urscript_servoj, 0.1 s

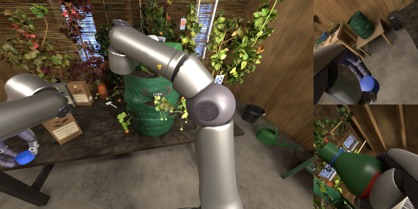R joints -35 25 60 72 -85 -106, 579 -272 543, 48 -66 -57, 33 -47 82, 42, tips 18 25 135, 26 88 137, 5 80 137, -15 83 133. L joints -28 17 99 -49 103 124, 415 294 308, -9 7 -99, 1 -100 -7, 30, tips 17 -27 137, 24 -74 138, 6 -75 138, -13 -68 134. Camera 50 -36 660, 74 -33 -59, -41 -91 0
servoj([-0.6086, 0.4437, 1.0390, 1.2600, -1.4898, -1.8436]) # right
rq_move(153) # right
set_thumb([0.018, 0.025, 0.135]) # right
set_index([0.026, 0.088, 0.137]) # right
set_middle([0.005, 0.080, 0.137]) # right
set_ring([-0.015, 0.083, 0.133]) # right
servoj([-0.4835, 0.2913, 1.7282, -0.8516, 1.7955, 2.1661]) # left
rq_move(181) # left
set_thumb([0.017, -0.027, 0.137]) # left
set_index([0.024, -0.074, 0.138]) # left
set_middle([0.006, -0.075, 0.138]) # left
set_ring([-0.013, -0.068, 0.134]) # left

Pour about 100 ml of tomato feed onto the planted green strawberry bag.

servoj([-0.6106, 0.4438, 1.0333, 1.2649, -1.4911, -1.8577]) # right
rq_move(189) # right
set_thumb([0.020, 0.058, 0.126]) # right
set_index([0.024, 0.067, 0.135]) # right
set_middle([0.005, 0.071, 0.135]) # right
set_ring([-0.015, 0.079, 0.132]) # right
rq_move(218) # left
set_thumb([0.020, -0.062, 0.124]) # left
set_index([0.023, -0.050, 0.130]) # left
set_middle([0.005, -0.060, 0.131]) # left
set_ring([-0.014, -0.069, 0.134]) # left
